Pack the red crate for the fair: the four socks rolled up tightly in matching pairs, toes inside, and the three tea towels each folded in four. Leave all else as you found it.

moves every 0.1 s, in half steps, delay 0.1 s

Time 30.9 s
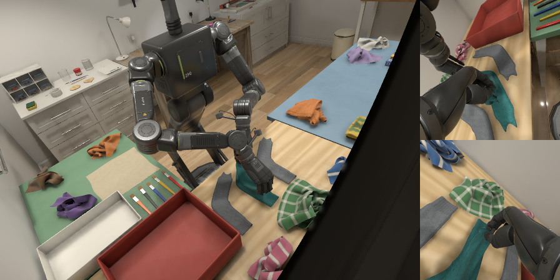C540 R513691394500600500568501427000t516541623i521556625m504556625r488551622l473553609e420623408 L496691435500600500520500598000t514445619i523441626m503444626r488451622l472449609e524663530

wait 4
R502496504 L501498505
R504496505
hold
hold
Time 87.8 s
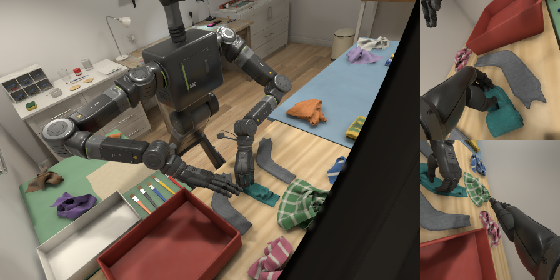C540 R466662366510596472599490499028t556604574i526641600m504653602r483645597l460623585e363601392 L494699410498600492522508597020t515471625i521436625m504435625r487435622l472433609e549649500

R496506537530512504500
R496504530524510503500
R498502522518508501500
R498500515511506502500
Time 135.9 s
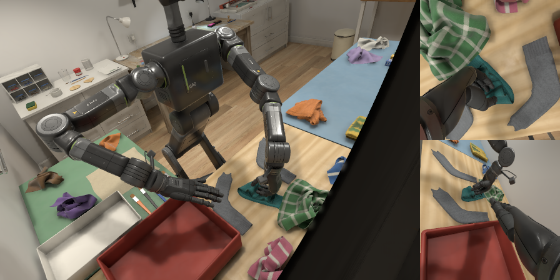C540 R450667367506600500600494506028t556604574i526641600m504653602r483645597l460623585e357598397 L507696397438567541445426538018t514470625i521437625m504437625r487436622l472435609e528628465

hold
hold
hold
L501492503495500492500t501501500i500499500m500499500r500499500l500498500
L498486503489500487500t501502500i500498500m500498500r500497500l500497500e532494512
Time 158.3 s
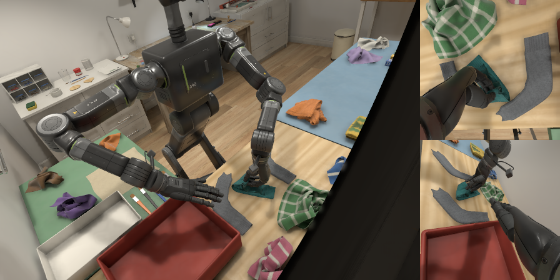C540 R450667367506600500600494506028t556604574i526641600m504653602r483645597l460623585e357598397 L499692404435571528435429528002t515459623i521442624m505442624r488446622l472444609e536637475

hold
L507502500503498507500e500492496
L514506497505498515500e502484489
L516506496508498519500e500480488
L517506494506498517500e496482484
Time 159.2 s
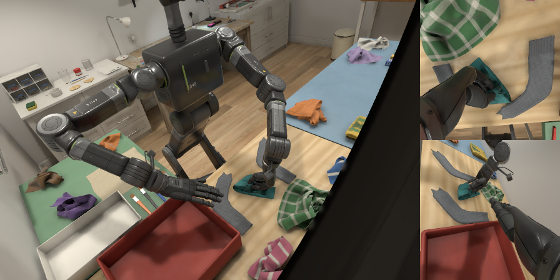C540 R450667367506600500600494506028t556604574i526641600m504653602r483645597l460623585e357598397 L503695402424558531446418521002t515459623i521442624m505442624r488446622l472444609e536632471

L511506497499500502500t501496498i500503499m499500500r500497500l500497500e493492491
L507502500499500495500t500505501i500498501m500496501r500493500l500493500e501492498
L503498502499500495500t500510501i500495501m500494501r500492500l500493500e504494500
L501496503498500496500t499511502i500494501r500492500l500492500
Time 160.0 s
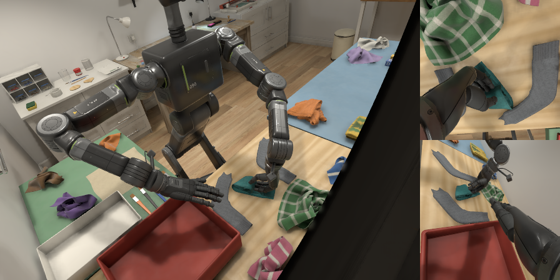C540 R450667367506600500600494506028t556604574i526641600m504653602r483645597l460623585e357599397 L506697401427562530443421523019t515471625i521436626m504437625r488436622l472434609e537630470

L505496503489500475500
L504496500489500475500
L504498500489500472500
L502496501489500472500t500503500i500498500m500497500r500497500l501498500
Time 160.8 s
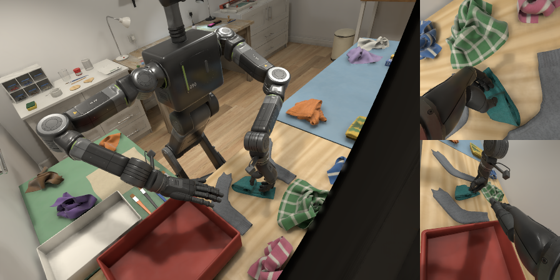C540 R450667367506600500600494506028t556604574i526641600m504653602r483645597l460623585e357599397 L508697400457589518418454534024t515473624i521434625m504434625r487433622l473432609e541625471

L499498502491500483500
L499498502497500493500
hold
hold
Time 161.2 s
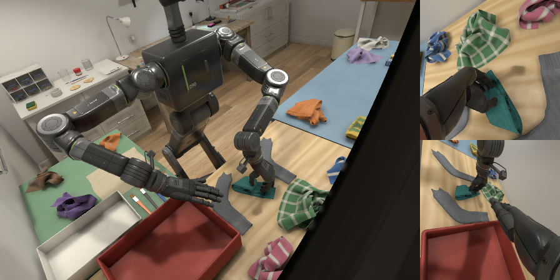C540 R450667367506600500600494506028t556604574i526641600m504653602r483645597l460623585e357598397 L509697400469594513413466537024t515473624i521434625m504433625r487433622l473431609e540628472

L500490504495502492500i500499500m500499500r500499500l500499500e497506501
L497482505493502484500e493512500
L494480506492502481500e494506499
L491482507492504481500e493500496
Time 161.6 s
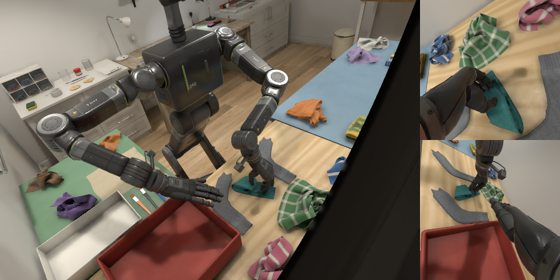C540 R450667367506600500600494506028t556604574i526641600m504653602r483645597l460623585e357598397 L509696400475596511412472538025t515473624i521433625m504433625r487432622l473431609e540629472

L491486507491504483500e492506498
L490490508491504480500e486518501
L483496513488504477500e480528502
L475498515486506473500e476530502
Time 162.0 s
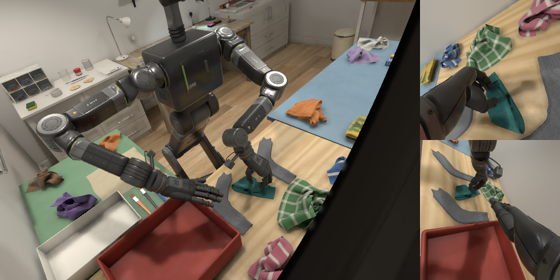C540 R450667367506600500600494506028t556604574i526641600m504653602r483645597l460623585e357598397 L507693401488599506410487542025t515473624i521433625m504433625r487432622l473430609e538630472

L467500520486508473500e471534501
L464500521484508472500e467536501
L465502519484508472500e464536502
L472502516486508473500e464532502
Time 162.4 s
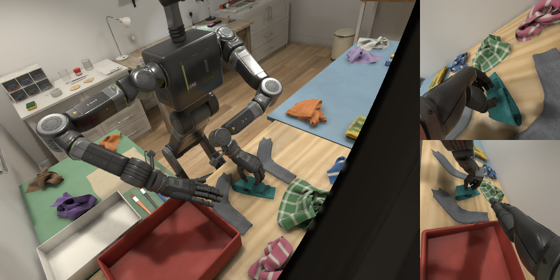C540 R450667367506600500600494506028t556604574i526641600m504653602r483645597l460623585e357598397 L502693404508600495412510547025t515473624i521433625m504432625r487432622l473430609e533637473

L482504510491506480500e472526504
L491508507495502490500e481522505
L497512505497500493500e484520507
L495514504497502493500e484520507
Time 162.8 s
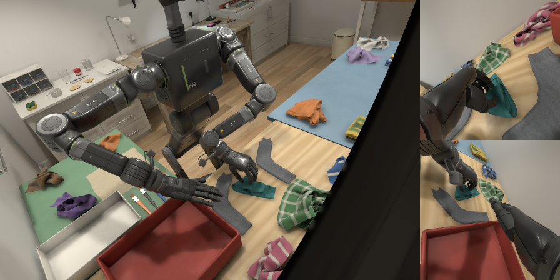C540 R450667367506600500600494506028t556604574i526641600m504653602r483645597l460623585e357598397 L498694406522597487416526549025t515473624i521433625m504432625r487432622l473430609e527643474

L496516502496502495500e484518507
L498518503496502495500t500499500i500502500m500502500r500502500l500502500e485518510
L501510503496500495500t500498500m500501500r500506500l500506500e488516509
L503504502498500496500t501492499i500505499m500502500e489514507
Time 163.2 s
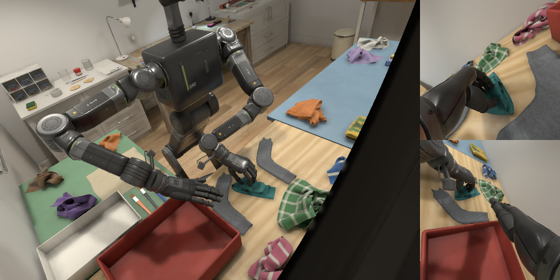C540 R450666367506600500600494506028t556604574i526641600m504653602r483645597l460623585e357598397 L497697406526595485418530549025t515473624i521433625m504433625r487432622l473431609e525647476

L504502500498500496500t501487497i500507498m500503499r500505500e491514507
L504500500496500495500t501487497i500507498m500504499l500502500e491512507
L503500502496500495500i500505499r500503500l500502500e491512507
L503500502498500496500t500495499m500503500l500503500e491512507
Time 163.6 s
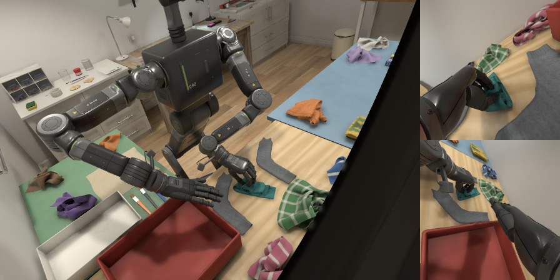C540 R450667368506600500600494506028t556604574i526641600m504653602r483645597l460623585e357599397 L498698406529594483419534548009t516462622i521440624m504436624r487438622l473436609e523650477

L506502501497500493500t500496499i500504500r500503500e490512508
L507502500495500492500t500496499i500504499m500503500l500502500e489510507
Lt500495498i500505499m500503499r500503500l500502500
Lt500494498m500503499l500502500
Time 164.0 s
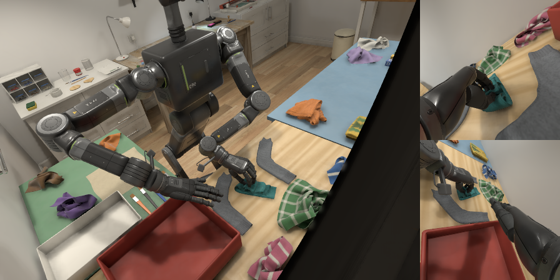C540 R450666367506600500600494506028t556604574i526641600m504653602r483645597l460623585e357598397 L499699406533592480421539547005t516460622i521442624m504438625r487441622l472439609e522653479

Ll500502500
Li499505499
Lm500502499r500501500l500501500
Ll500501500
Lt500494498i500506498m500503500r500501500
Ll500501500
Lt500493498r500501500
L502494501503500507500r500502500l500501500e500506504
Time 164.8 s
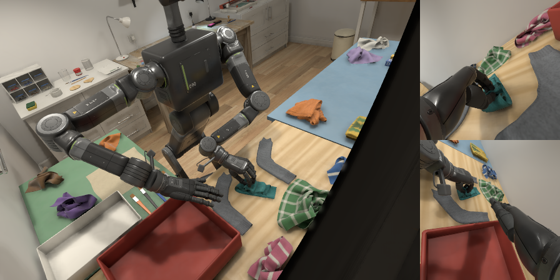C540 R450667368506600500600494506028t556604574i526641600m504653602r483645597l460623585e357598397 L499699406534592480421539547003t516460622i521442625m504441625r487444622l472443609e522653479

L502486501509500517500m500503499e503506507
L502482501514498523500t500492498l500501500e508500502
L502482501516498524500i499506498
L503484499513498524500i499507498
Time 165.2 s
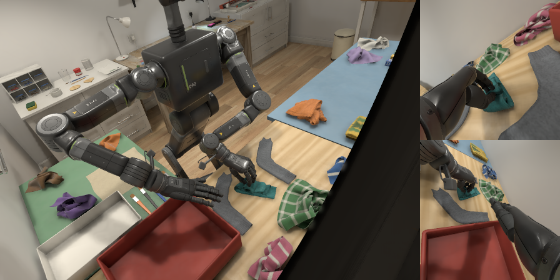C540 R450667368506600500600494506028t556604574i526641600m504653602r483645597l460623585e357598397 L499697406525596486417528549002t516460622i521442625m504442625r487446622l472444609e523653481

L503484499513498524500m500503499r500501500l500501500e515486495
L504486500515498525500t501491497e521476489
L507484500516498528500i500508498l500501500e524470487
L507486500516498531500m500503499r500501500e526472488
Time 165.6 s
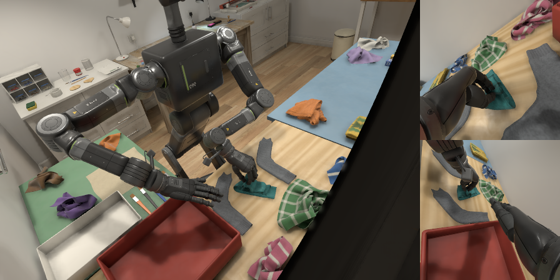C540 R450666367506600500600494506028t556604574i526641600m504653602r483645597l460623585e357598397 L498694406507600496413508549002t516460623i520443625m504443625r487447622l472445609e526651480

L505488499516498531500l500501500e524472487
L505490499516496531500t501490496m500503499r500501500e523472488
L507492500516496531500i500508497l500501500e520472491
L509496501516496531500r500501499e520474494
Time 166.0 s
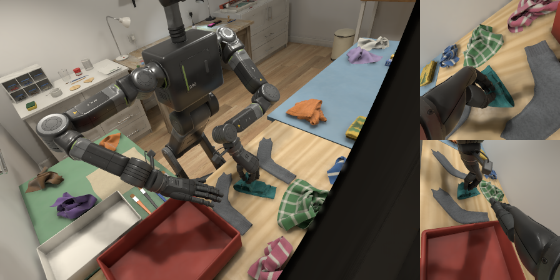C540 R450667367506600500600494506028t556604574i526641600m504653602r483645597l460623585e357599397 L498692406484598508414482547001t516460623i521444625m504443625r487447622l472446609e532645477

L509498501515496530500e519474492
L510498499515496530500e517476494
L511500497515496530500e516476493
L512500496514496532500e514478492
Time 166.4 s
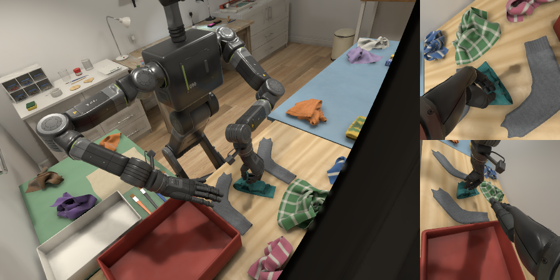C540 R450667367506600500600494506028t556604574i526641600m504653602r483645597l460623585e357598397 L499691406463591519419458541001t516460623i522444625m504444625r487448621l472446609e536639477

L514500497514496532500e511478493
L514500497515494530500e506478490
L514500497515494530500e503480488
L509500496509498520500e499488490
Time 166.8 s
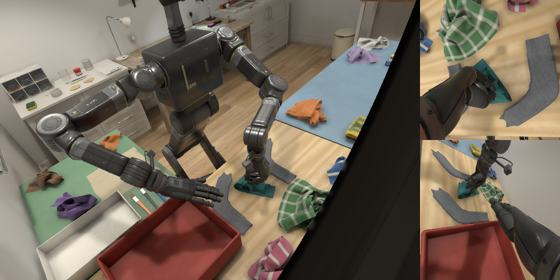C540 R450667367506600500600494506028t556604574i526641600m504653602r483645597l460623585e357598397 L501691405443578526430437532001t516460623i522444625m504444625r487448621l472446609e539635475

L505498499504500509500e498494496
L501498503
hold
hold
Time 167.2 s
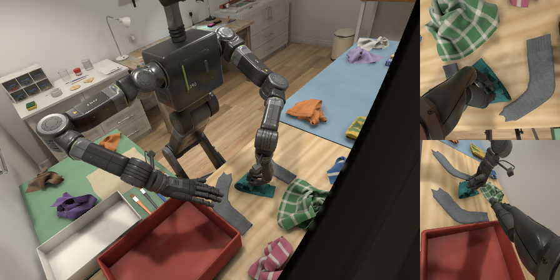C540 R450667367506600500600494506028t556604574i526641600m504653602r483645597l460623585e357598397 L502691404435570529436429529001t516460623i522444625m504444624r487448621l472446609e539633474

hold
L507502500501498505500
L515506495504498512500e495492490
L517508494508498514500e492486486
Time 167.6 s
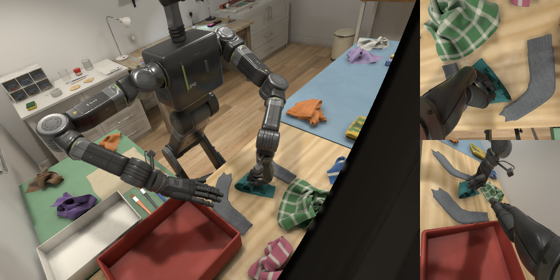C540 R450667367506600500600494506028t556604574i526641600m504653602r483645597l460623585e357598397 L503692404433568529438427527001t516460623i522444625m504444624r487448621l472446609e539633474

L519506492506498513500e489488487
L519508495504498512500e488492488
L516508496502500508500e488492486
L516512496501500505500e486490485
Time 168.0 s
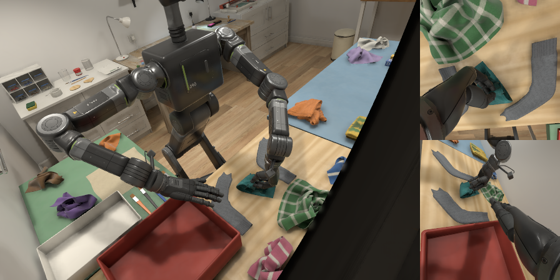C540 R450667367506600500600494506028t556604574i526641600m504653602r483645597l460623585e357598397 L506694402427560532445420523000t516459623i522444625m504444624r487448621l472446609e537631472

L515512495501500505500e483492485
L511506497501500503500t500495499i499503499m501500500r500497501l500497500
L505502499499500497500t500504501i499497500m500496501r500491501l499493500
Lt499510501i500493500m500493500r500488500l500491500
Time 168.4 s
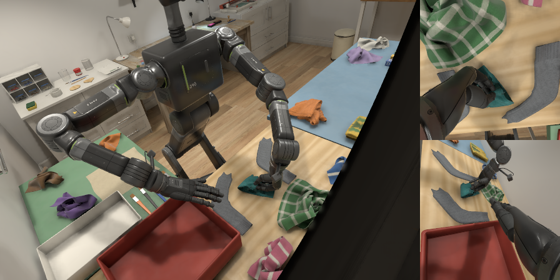C540 R450667367506600500600494506028t556604574i526641600m504653602r483645597l460623585e357598397 L509696401425558532447418522001t516460623i521444625m504443625r487447622l472445609e535630469

L501498503498500496500t499511501i500492500m500493500r500492500l500492500
L503496502494500487500r500495500l501494500
L506496501489498475500i500498500l501496500
L506496501487500471500t500501500
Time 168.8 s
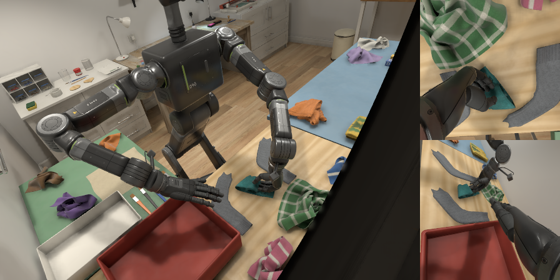C540 R450667367506600500600494506028t556604574i526641600m504653602r483645597l460623585e357598397 L510696401430564530441423525019t515470624i521436625m504436625r487437622l472435609e536629470

L503496502487500471500
L502494501487500471500
L502496501489500472500t500503500i500497500m500497500r500496500l500497500
L502496501488502474500
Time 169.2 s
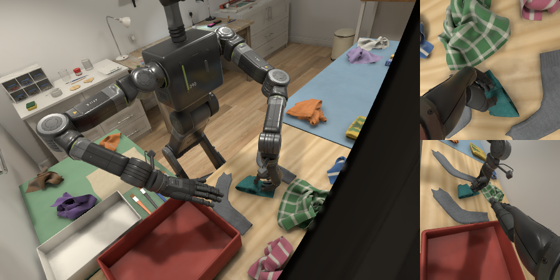C540 R450667367506600500600494506028t556604574i526641600m504653602r483645597l460623585e357598397 L511696400445580523426441531019t515471624i521436625m504436625r487436622l473434609e541628472

L502496501488502474500r500497500e505484496
L502494501489502475500
L501496503491502476500
L501496503493502484500
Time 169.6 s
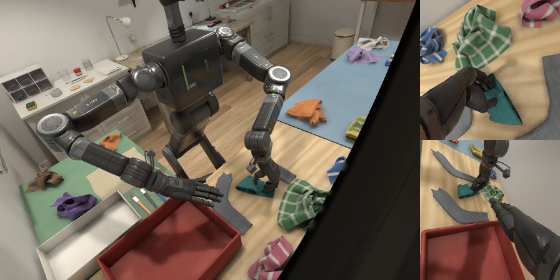C540 R450667367506600500600494506028t556604574i526641600m504653602r483645597l460623585e357598397 L512696400462591517417458537025t515473624i521433625m504433625r487432622l473431609e542625472

hold
hold
hold
L497488505495500490500t500503500i500496500m500497500r500497500l500496500e497504498
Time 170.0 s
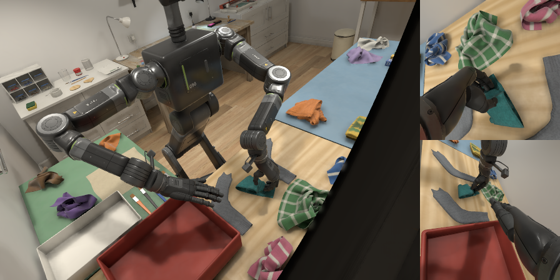C540 R450667367506600500600494506028t556604574i526641600m504653602r483645597l460623585e357598397 L512696400467593515415463538025t515473624i521433625m504433625r487432622l473431609e542625472

L492478505490500478500e494508499
L489474507487502471500e490512497
L489478507485502470500e486516496
L487482506485502470500e481520496
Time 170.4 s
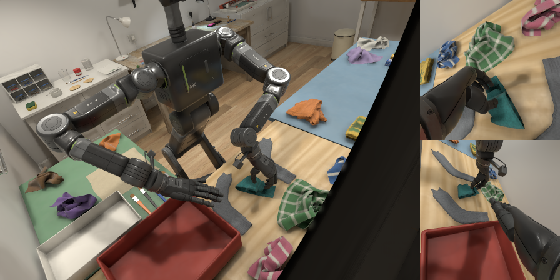C540 R450667367506600500600494506028t556604574i526641600m504653602r483645597l460623585e357599397 L511692400482598508411480541031t514476624i521430625m504430625r487430622l473427609e542626472

L483488509487502471500t501503500i500497500m500497500r500497500l500497500e474526496
L476496513488504474500t501506500i500495500m500495500r500495500l500495500e473532498
L467498515487508476500e472534500
L457502521488510477500t500503500e468536499
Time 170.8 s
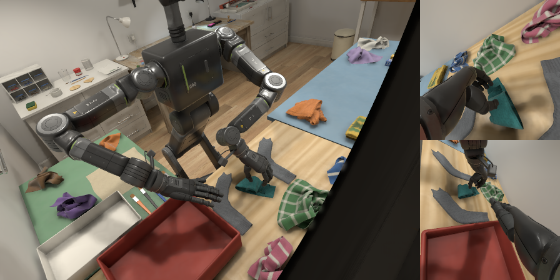C540 R450667367506600500600494506028t556604574i526641600m504653602r483645597l460623585e357598397 L508691401502600498410503544038t515480624i521426625m504426625r487426622l473424609e538631472

L449502523488512477500e462538501
L453504521487512476500e460538501
L461506518488510477500t500502500i500498500m500498500r500498500l500498500e463534503
L472508511490506482500e468528502
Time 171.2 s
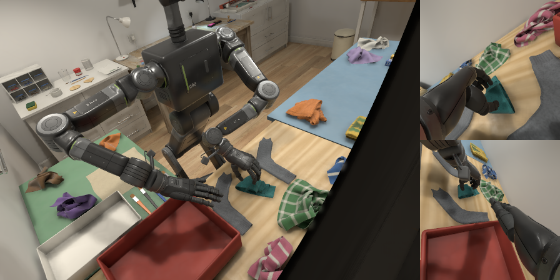C540 R450667367506600500600494506028t556604574i526641600m504653602r483645597l460623585e357598397 L499691405519597488416523550042t515482624i521424625m504425625r487424622l473422609e531639472

L484510507491504488500e475524503
L490514505493502489500e478522505
L491518507493502489500e475522506
L492522505493502489500e477522507
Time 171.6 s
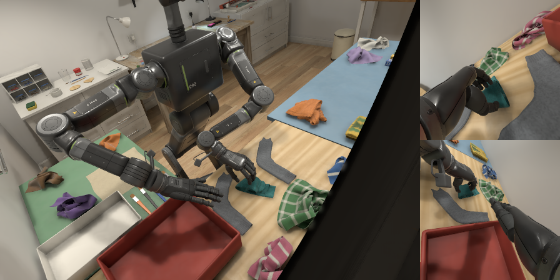C540 R450667367506600500600494506028t556604574i526641600m504653602r483645597l460623585e357598397 L495694406529594482421534550045t515483624i521423625m504423625r487423622l473421609e525645474

L496522502493500491500t500498500i500502500m500502500r500502500l500502500e479522508
L499516502496500495500t500496500i500501500m500501500r500505500l500505500e485518510
L503506502t500491499i500504500m500502500e492514509
L505500503498500499500t501486498i500506499m500503499r500504500l500504500e495512509
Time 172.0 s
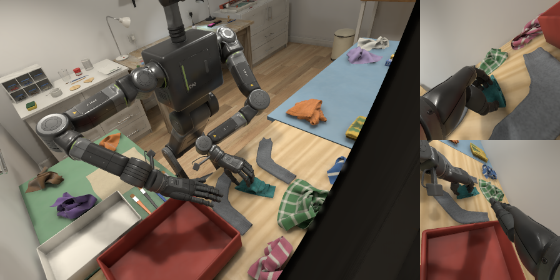C540 R450666367506600500600494506028t556604574i526641600m504653602r483645597l460623585e357598397 L494698406534592478423540550042t515481624i521424625m504424625r487426622l473424609e522649475

L506500501t501486497i500507499m500504499r500503500l500503500e495512509
L506500501t501490498i500507499m500504499r500503500l500503500e495512509
L506502501t500494499i500505500m500504500r500504500l500504500e495512509
L504500500499500497500t500496500i500504500m500504500r500504500l500504500e495510509
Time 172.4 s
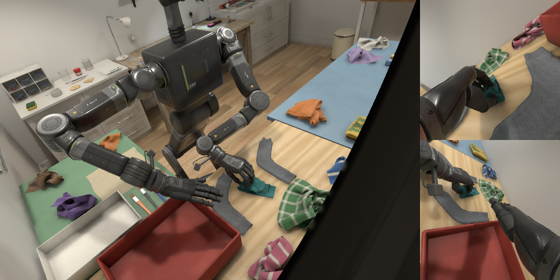C540 R450667368506600500600494506028t556604574i526641600m504653602r483645597l460623585e357598397 L495698406534591478423541549021t516466622i521432624m504428624r487430622l472428609e521652478

L504502500t500496500i500503500m500504500l500504500e493510508
L504500500t500496499i500504499m500504500r500503500l500503500e495510509
L506500501t500496499i500504499m500504500r500504500l500504500e496510511
Lt500496499e494510510
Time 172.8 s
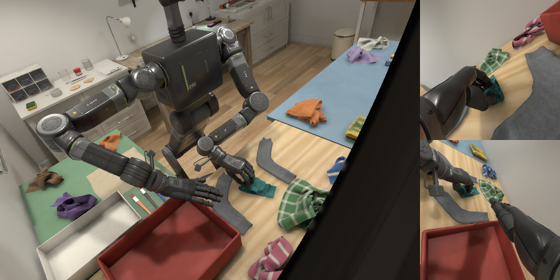C540 R450667367506600500600494506028t556604574i526641600m504653602r483645597l460623585e357598397 L496698406535591478423542549013t516462621i521436624m504433624r487434622l472432609e520654480

L503502502498500499500i500503500m500502500r500503500l500503500
L506502501493500491500t500497500m500502500r500502500l500502500e488516512
L506500501489500484500i500503500m500502500r500502500l500502500e481522516
L503500502491500488500t500497500m500503500r500502500l500502500
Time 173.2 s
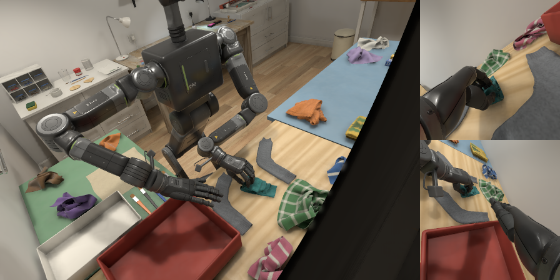C540 R450667367506600500600494506028t556604574i526641600m504653602r483645597l460623585e357598397 L497699406539589475425546548007t517460621i521439624m504436624r487437622l472436609e519656482

Lt500497499i499503500m500503500r500503500l500502500
Lt500496499i499503500m500503500l500502500
Lt500496499i500504500r500503500l500502500
Lt500496499i500504499m500502499l500502500
Lt500495499i500504499m500503500r500502500l500502500
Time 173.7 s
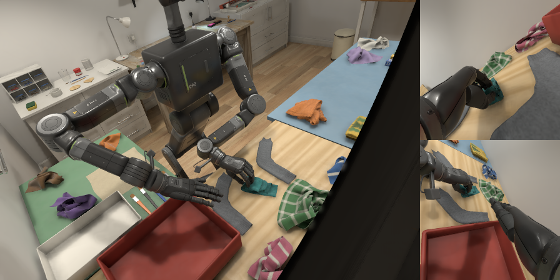C540 R450667368506600500600494506028t556604574i526641600m504653602r483645597l460623585e357598397 L497699406542586473427550547003t516458622i521441625m504439624r487441622l472439609e517658483

Li500505498m500503499r500502500l500502500
hold
Lt500494498m500503499r500502500l500502500
hold
L502496501502500504500
L504488500510498515500e503504507
L510480499514498523500
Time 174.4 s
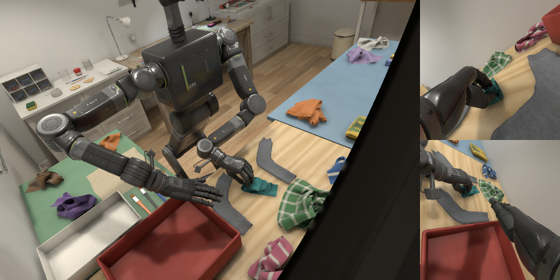C540 R450667368506600500600494506028t556604574i526641600m504653602r483645597l460623585e357598397 L497699406541587473427549547002t516458622i521441624m504441624r487444622l472442609e518658483

L510478499517498526500
L511480497517498526500t500493498i499505499
L509480496517496526500
L512480496517496529500e519478484
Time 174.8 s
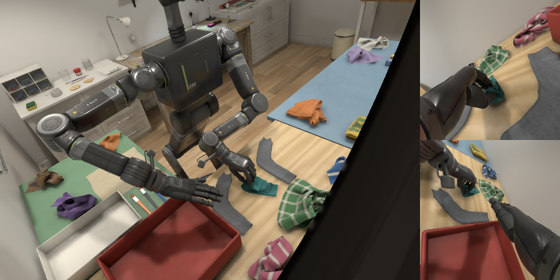C540 R450667368506600500600494506028t556604574i526641600m504653602r483645597l460623585e357598397 L498695406525596485419530550002t516458622i521441624m504441624r487444622l472442609e520658484

L513480494516498531500i500506498m500503499r500501500l500501500e533464476
L517482494518498532500t500492497e539458477
L517482494520496533500e538456476
L517482494520496533500e537454478
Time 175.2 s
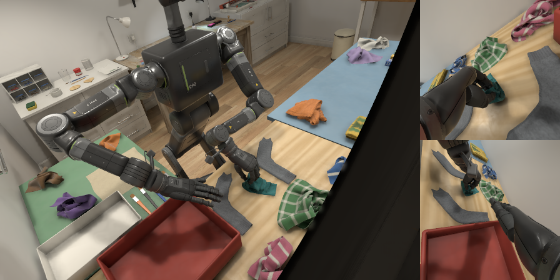C540 R450667367506600500600494506028t556604574i526641600m504653602r483645597l460623585e357598397 L500692405504600498414504550002t516458623i521442625m504442624r487445622l472443609e527652481

L517486494518498532500e535454481
L519488495518498532500e532456486
L517492494518496532500e525464489
L516496496516496531500e520470491
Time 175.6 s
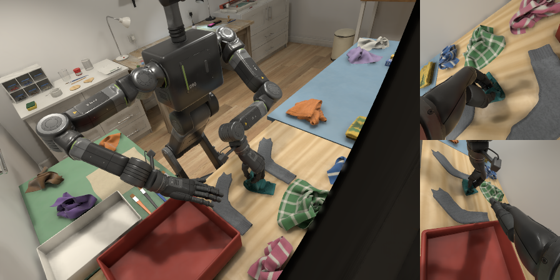C540 R450666367506600500600494506028t556604574i526641600m504653602r483645597l460623585e357598397 L503689404480597512415477547001t516458623i521442624m504442624r487445622l472443609e534642477

L516498496515496530500e519472492
L517496494514494532500e517472491
L517498494515494533500e511472490
L516500496516496531500e506474487
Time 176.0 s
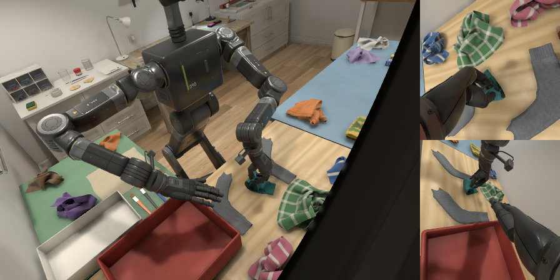C540 R450667367506600500600494506028t556604574i526641600m504653602r483645597l460623585e357598397 L505688403458588521421453540001t516458623i521442624m504442624r487445622l472443609e539636476

L515500495515496530500t501492497e502476485
L514500497512496526500e499480486
L508498498
hold
